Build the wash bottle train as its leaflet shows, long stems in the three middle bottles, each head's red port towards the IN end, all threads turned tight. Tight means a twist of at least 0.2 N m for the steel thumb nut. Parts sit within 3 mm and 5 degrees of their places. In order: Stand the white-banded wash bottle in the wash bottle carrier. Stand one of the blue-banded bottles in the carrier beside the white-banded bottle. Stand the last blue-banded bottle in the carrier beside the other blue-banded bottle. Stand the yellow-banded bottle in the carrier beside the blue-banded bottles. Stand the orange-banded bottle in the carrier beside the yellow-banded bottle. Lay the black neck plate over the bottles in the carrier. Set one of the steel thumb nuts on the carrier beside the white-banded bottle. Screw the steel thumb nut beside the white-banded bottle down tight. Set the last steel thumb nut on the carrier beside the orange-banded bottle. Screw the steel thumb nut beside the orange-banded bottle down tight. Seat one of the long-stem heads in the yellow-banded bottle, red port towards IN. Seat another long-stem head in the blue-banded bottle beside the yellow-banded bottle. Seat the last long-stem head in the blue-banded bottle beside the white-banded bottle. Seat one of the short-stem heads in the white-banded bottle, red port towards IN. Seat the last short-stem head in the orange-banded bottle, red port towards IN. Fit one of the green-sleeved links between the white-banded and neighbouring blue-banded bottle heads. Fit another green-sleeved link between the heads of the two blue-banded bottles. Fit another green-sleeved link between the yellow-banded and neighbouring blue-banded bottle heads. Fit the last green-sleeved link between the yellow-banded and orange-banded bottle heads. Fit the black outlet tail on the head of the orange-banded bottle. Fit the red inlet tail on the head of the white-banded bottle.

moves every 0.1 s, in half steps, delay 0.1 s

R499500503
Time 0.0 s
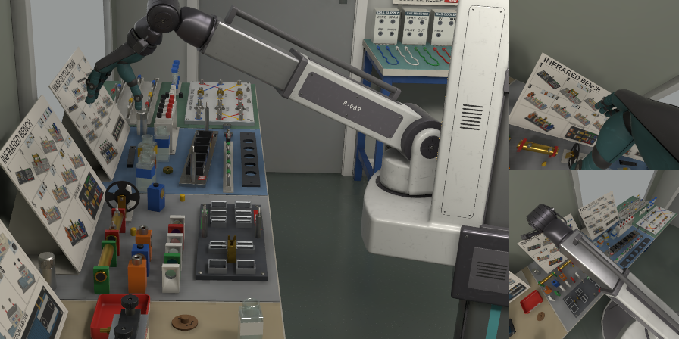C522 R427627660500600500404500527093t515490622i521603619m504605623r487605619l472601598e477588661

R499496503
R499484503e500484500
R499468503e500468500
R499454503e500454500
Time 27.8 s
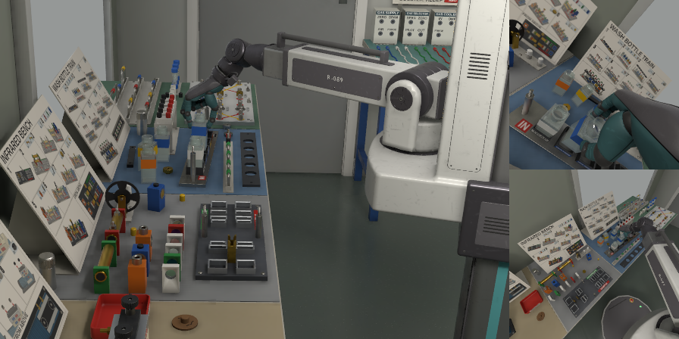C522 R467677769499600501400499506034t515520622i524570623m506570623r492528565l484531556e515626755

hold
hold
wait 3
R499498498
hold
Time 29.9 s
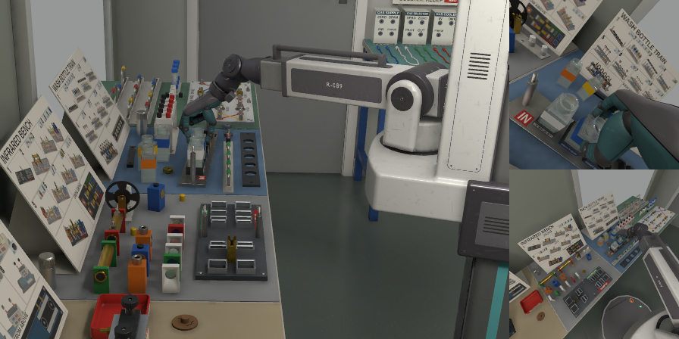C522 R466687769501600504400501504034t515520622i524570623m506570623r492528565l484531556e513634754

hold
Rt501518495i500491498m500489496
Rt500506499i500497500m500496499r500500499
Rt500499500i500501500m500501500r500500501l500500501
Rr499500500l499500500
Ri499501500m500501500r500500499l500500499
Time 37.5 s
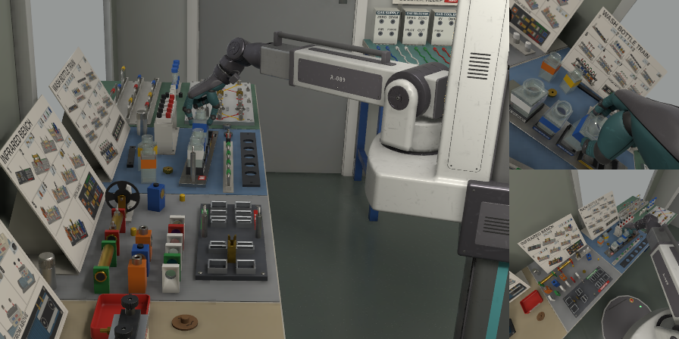C522 R468679784500600501400500504035t516525622i524575623m507574624r492529564l483531556e514628769

R500504500503494498500
R500512500503496498500
R500518500
R500524500
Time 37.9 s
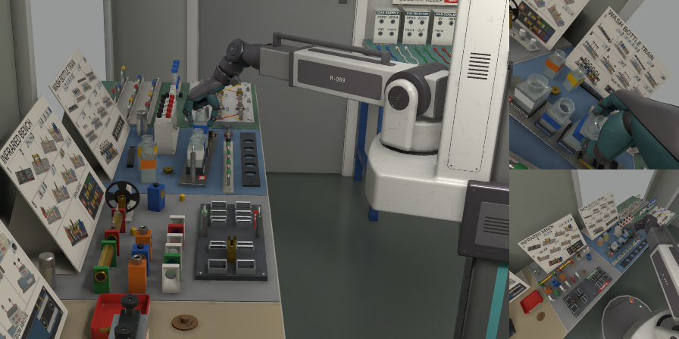C522 R468681784501600504400501501035t516525622i524575623m507574624r492529564l483531556e513629769

R498526501
R498526501
R500522500
R500512500
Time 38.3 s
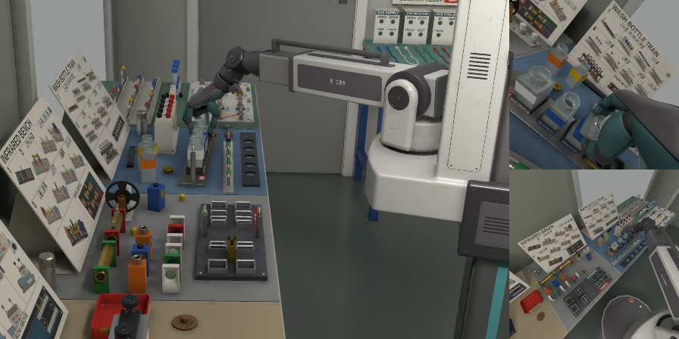C522 R468686784501600504400501501035t516525622i524575623m507574624r492529564l483531556e513633769

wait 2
Rt500518495i499495500m499485496
R500500500500498500500t500506499i500498500m500495499r500500499
Rt500499500i500501500m500501500r500500501
R498500501500500500500r499500500
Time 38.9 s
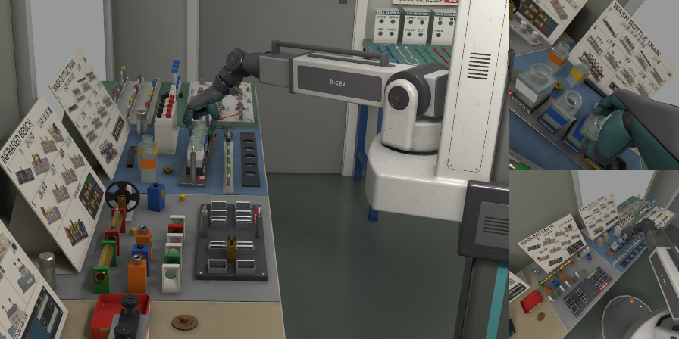C522 R468687784501600504400501500035t516524622i524576623m507574624r492529564l483531556e513635769

Rt500499500i500501500m500501500r500500499
Ri500501500r500500499
Rt500497500i500503500m500503500
Rt499492499i500506500m500507499r500500503l500499504
Ri500506500m500506499r499501506l499500505
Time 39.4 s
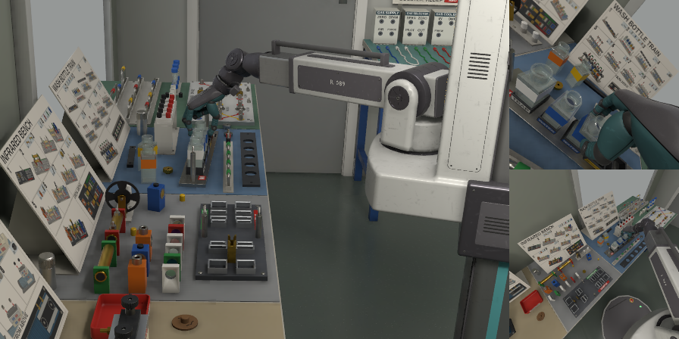C522 R468687784501600504400501500042t516521622i524578623m507577624r492529565l483531557e513635769

Ri500504500m499503499l499501510
Rt500498500i500501500m499500499
R500494500i500498500m500499500r500501503l500501505
R500478500m500499500r500501503
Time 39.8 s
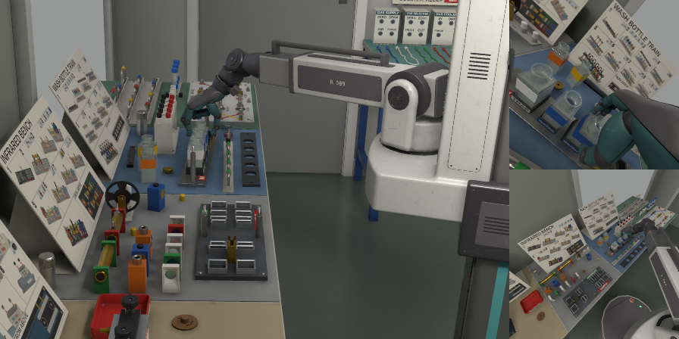C522 R468687784501600504400501500053t515515622i524583623m506582623r491530572l482531565e513635769

R500454500500502500500i500498500r500501503l500501502
R498424501500504500500r500501503l500501502
R492412495500508500500t500497500i500502500m500502500r500501503l500501502
R476432485498512501500
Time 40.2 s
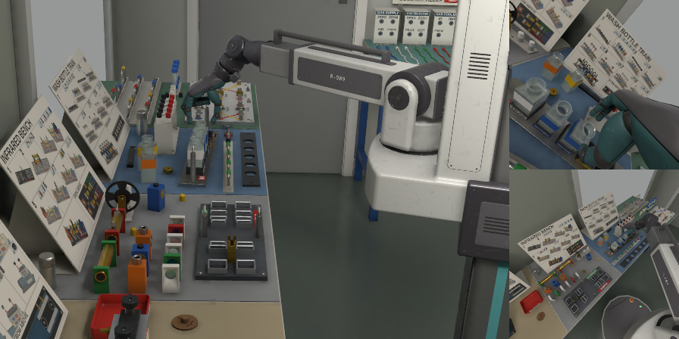C522 R468675784501600504400501502051t515515622i524581623m506581623r492531576l481532568e513627768

R453466471498514501500r500500502l501500503
R427496454498516501500
R413514442498518501500
R407522437498520501500
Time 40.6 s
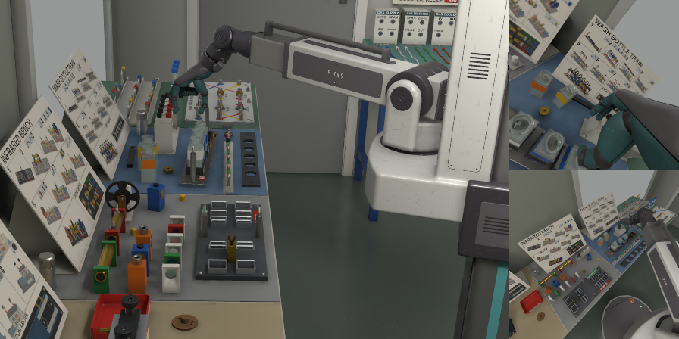C522 R457669777501600503401500513056t515512622i524583623m506583623r492531578l482532570e506620762

R407524437498520501500
R409524440498520501500
R420526447498516504500
R447532465499510503500
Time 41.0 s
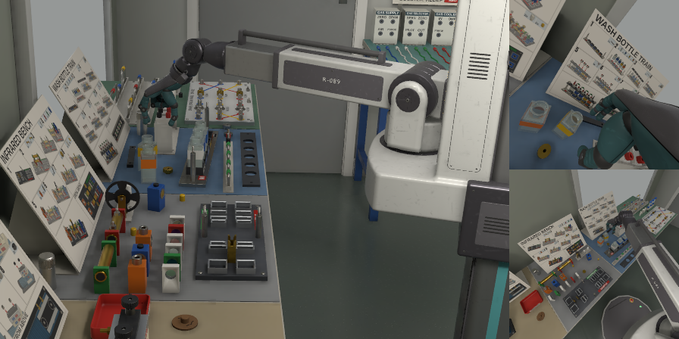C522 R437674764501600501404500527056t515512622i524583623m506583623r492531579l482532570e489623749

R475532483
R492518495
R500506500498500501500
hold
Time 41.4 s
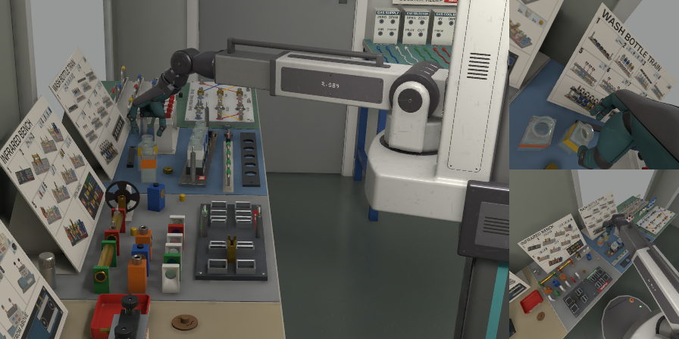C522 R432679760500600501405499530056t515512622i524583623m506583623r492531579l482532570e482628744

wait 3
R499500503
hold
hold
R499514503500502500500
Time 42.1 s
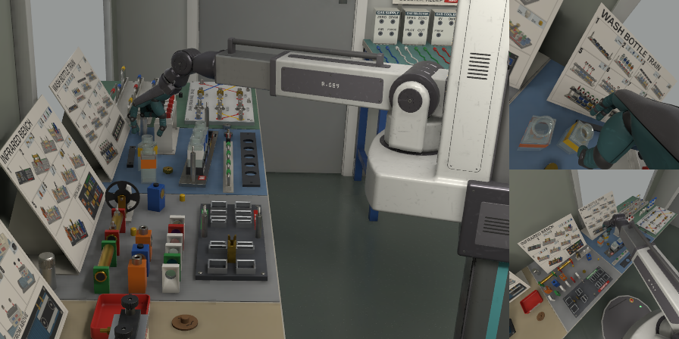C522 R432679760500600501405499530056t515512622i524583623m506583623r492531579l482532570e482628744

R498528504500504500500
R498540504
R498544501
R500538500
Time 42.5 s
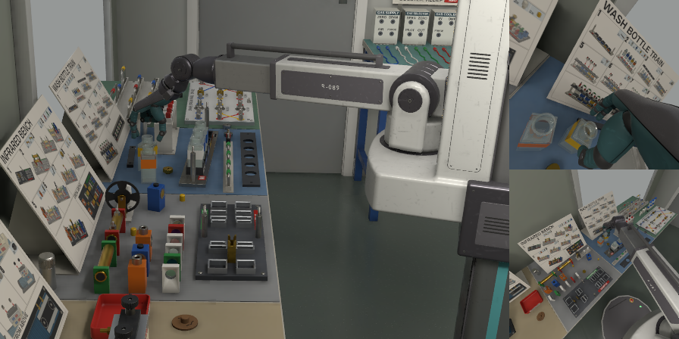C522 R432683761500600501405499532056t515512622i524583623m506583623r492531579l482532570e482633744

R500526500
R501514502
hold
R498500501
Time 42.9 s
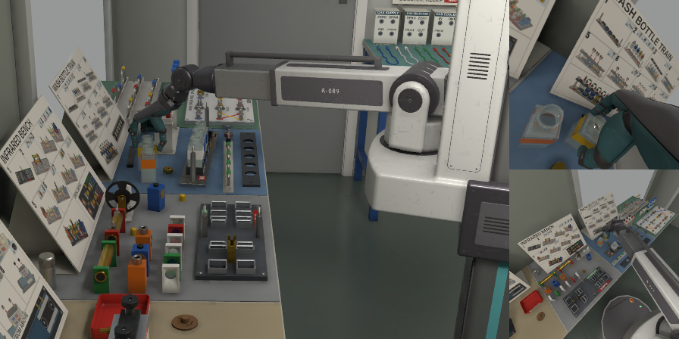C522 R432690761500600501405499532056t515512622i524583623m506583623r492531579l482532570e482638744

Rt500501500i500498500m500498500
Rt500504500i500495500m500495500
Rm500495500
Rt500504500i500495500m500495500
Ri500495500m500495500
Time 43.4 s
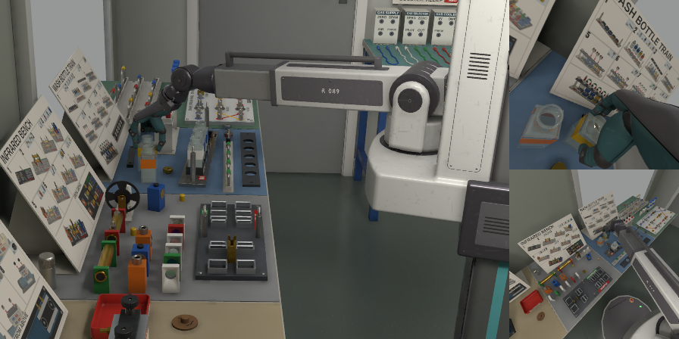C522 R432690761500600501405499532048t515515622i524579623m506578623r492531579l482532570e482638744

Rt500502500i500495500m500495500
Rt500502500i500495500m500495500
Rt500502500i500495500m500495500
Rt500503500i500495500m500494500
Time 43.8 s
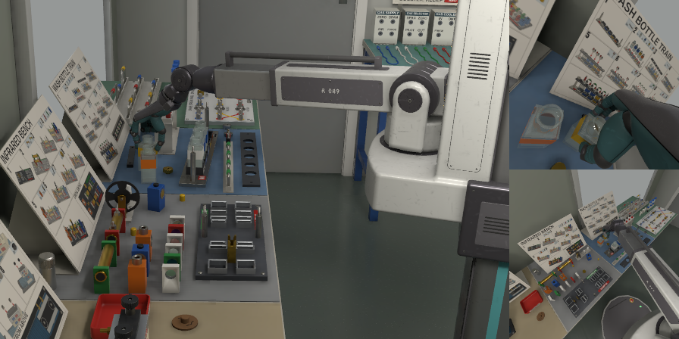C522 R432690761500600501405499532040t515518622i524573623m506573623r492531579l482532570e482638744

Rt500504500i500495500m500499500
Ri500498500m500498500
Rt500513498i499495499m500494498r500499497l501500498
Rt501520495i498490498m499489496r500499496l501499496
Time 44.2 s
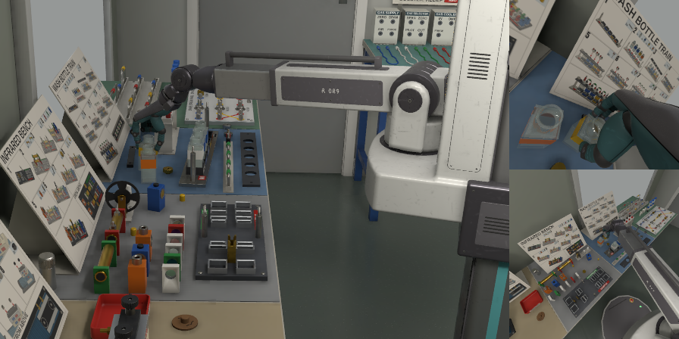C522 R432689761499600501405499532037t515518622i524571623m506571623r492531579l482532570e482638744

Rt502523493i498488497m499488495
Rt502524493i499486497m499486495r500499496l501499496
Rr500499496l501499496
Rm500487496r500499496
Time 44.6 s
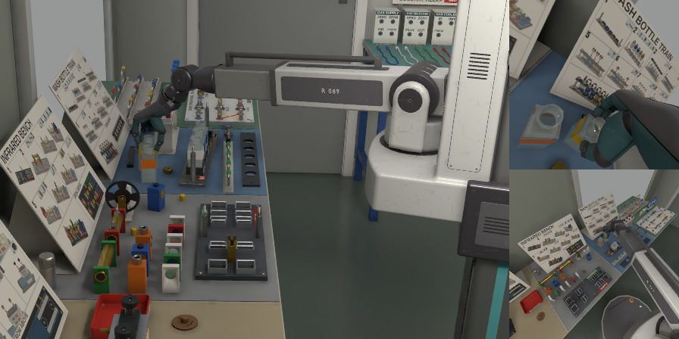C522 R432690761500600501405499532034t515520622i524569623m506570623r492530574l483531565e482638744

Rr500499496l501500496
Ri498488498r500499496l501500496
R501498502
R502482503r500499496l500500497
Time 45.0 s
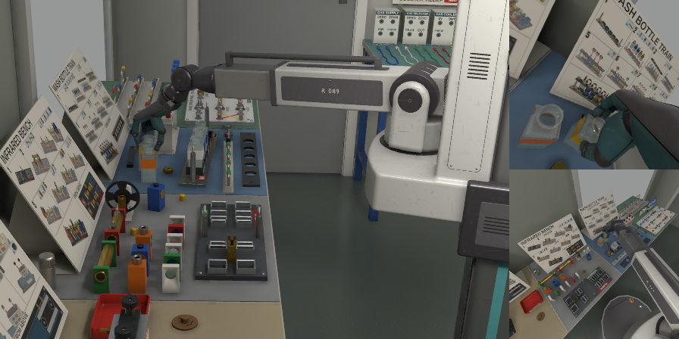C522 R432690761500600501405499532035t515520622i524569623m506570623r492529570l484531560e482638744

R505462508
R522440526500496500500r500500496l500500498
R539428546500492500500
R554428561500490500500
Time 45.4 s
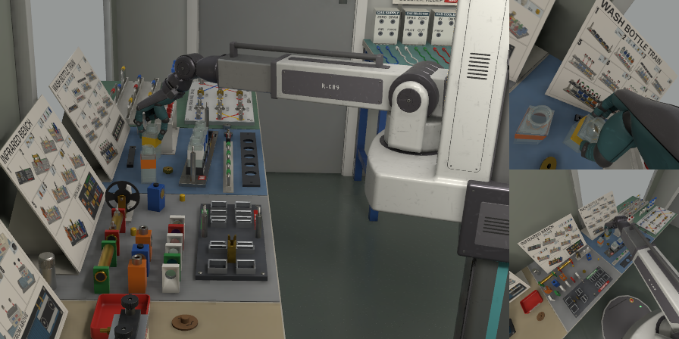C522 R435680764499600501405499530035t515520622i524569623m506570623r492528566l483531557e484632746

R560434571500490500500r500500497
R564438573499490498500
R564438573499490498500
R564438573500490500500
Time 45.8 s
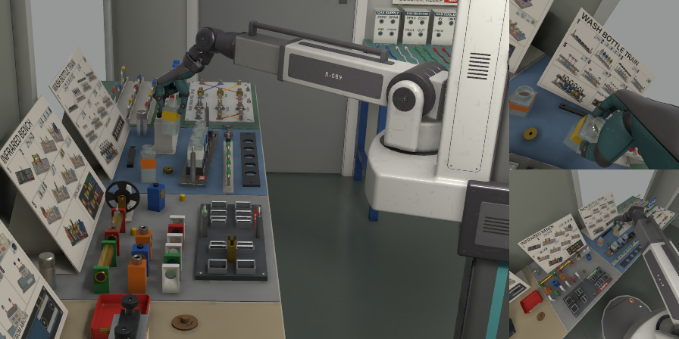C522 R448666779499600500403499523035t515520622i524569623m506570623r492528565l483531557e495620759

R562440574500490500500
R562450574502490499500
R560468571501490497500
R548512555499490498500
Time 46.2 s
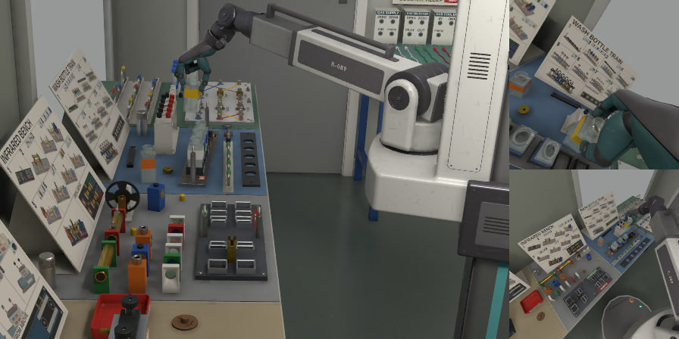C522 R462655794499600501401499516035t515520622i524569623m506570623r492528565l483531557e507610774

R530560535500490500500
R514594517500490500500
R504602507502490499500
R500584500
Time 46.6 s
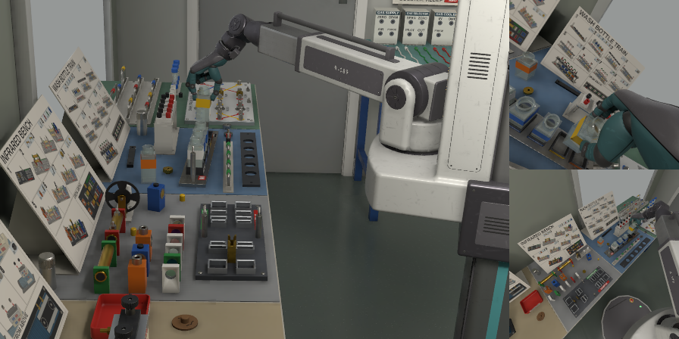C522 R468668801499600501400499508035t515520622i524569623m506570623r492528565l483531557e513617783

R499556498500496500500
R499528498
hold
hold
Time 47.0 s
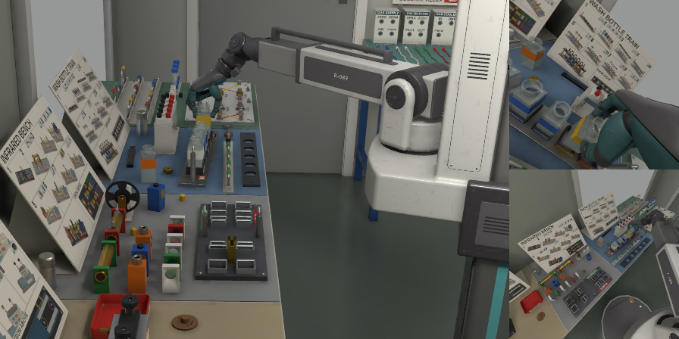C522 R468679801499600501400499505035t515520622i524569623m506570623r492528565l483531557e513628784

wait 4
R497498499
hold
R499500498
hold
hold
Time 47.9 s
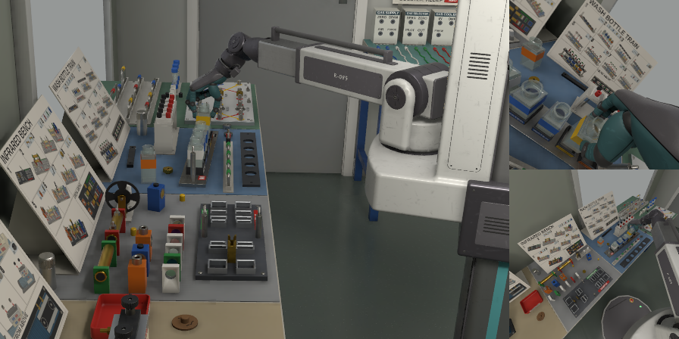C522 R468678800499600501400499505035t515520622i524569623m506570623r492528565l483531557e513628783

R497502502498500497500
R495506503498500494500
R494512502498500494500
R496518500498500497500
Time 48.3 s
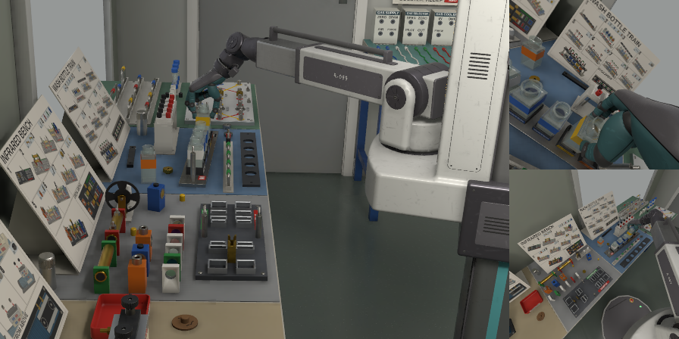C522 R468679801502600500400502505035t515520622i524569623m506570623r492528565l483531557e511628784

R497524499
R500526500499500498500
R500526500
R498522501
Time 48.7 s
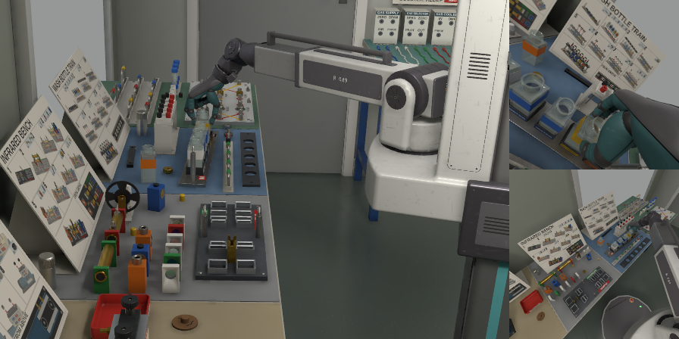C522 R467684800503600499400503505035t515520622i524569623m506570623r492528565l483531557e510632785

R500514500
R500504500
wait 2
Rt501512497i499493499m500494498r500500499
Rt500501500i500501500m500501500r500500499
R498500501t500499500r499500500
Rr499500500
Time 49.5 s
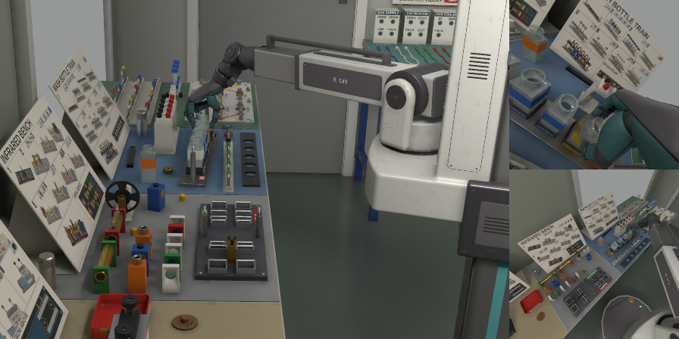C522 R467687800503600499400503505037t515519622i524571623m506571623r492528565l483531557e510635785

Rt500499500i500501500m500501500r500500499
Rr500500499
R500500500t500496500i500505500m500505500r501500500l500500501
Rt500493500i500510500m500509500r500501505l500500502
Rt500495500i500508500l500500508
Rt500499500r499503507l500500506
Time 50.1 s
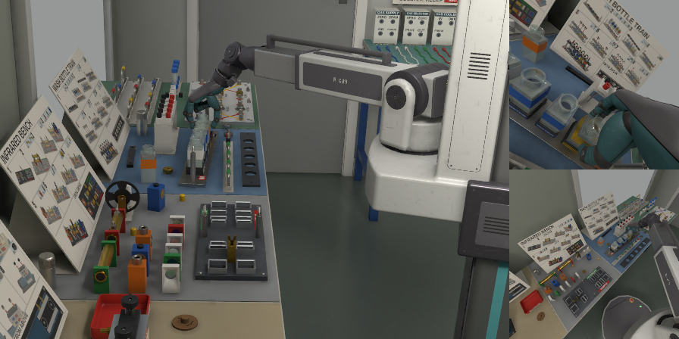C522 R467687801504600499400504505050t515513622i524578623m506578623r492528567l483531558e510635785

R497496499t500502500r499501505l500501508
R497480499l500501504
R498456501r500501503
R500426500500498500500r500501503l500501502
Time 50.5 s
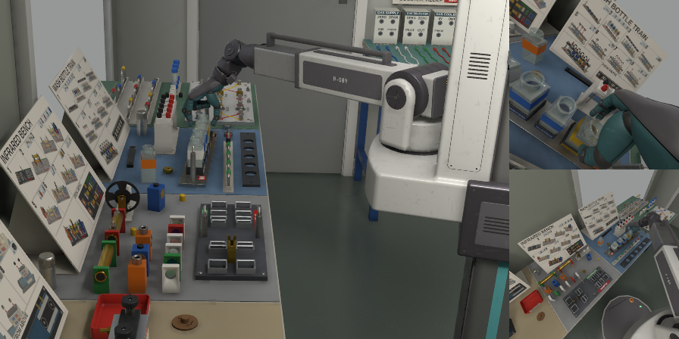C522 R467684800504600499400504505052t515514622i524581623m506581623r492530574l483531565e510633785

R497412495501496502500t500498500i500503500m500502500r500501503l500501502
R486428475501494502500l500501505
R472458454500494500500
R460488428500494500500l500501502
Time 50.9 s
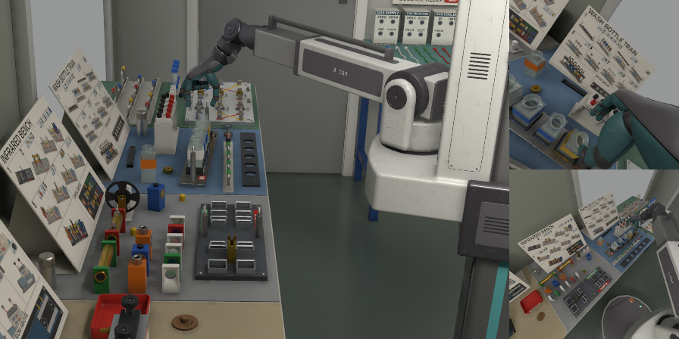C522 R466668797503600500400503502055t515513622i524583623m506582623r492531578l482532569e510620783

R450506408499492503500l500500501
R445514400499490503500
R445516400499492503500l500500501
R445516400501492502500
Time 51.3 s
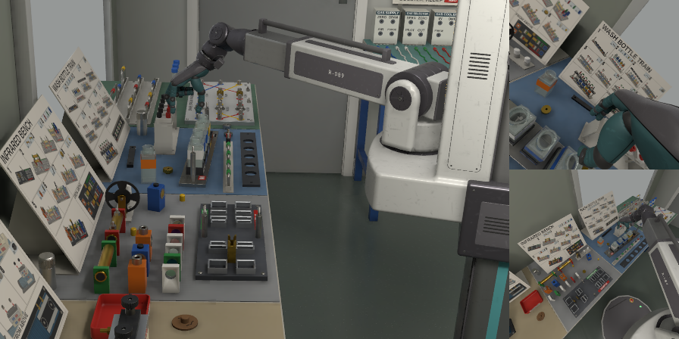C522 R455669778502600500400502496056t515512622i524583623m506583623r492531578l482532570e502620769

R445514400501492502500
R445514400499490503500
R446514402499490503500
R448514405498492501500
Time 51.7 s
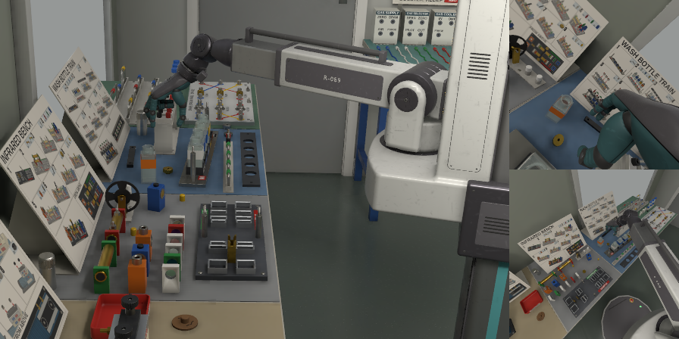C522 R444672757501600501401501490056t515512622i524583623m506583623r492531578l482532570e493623752

R453518413498492501500
R470526443
R484530472
R495520492
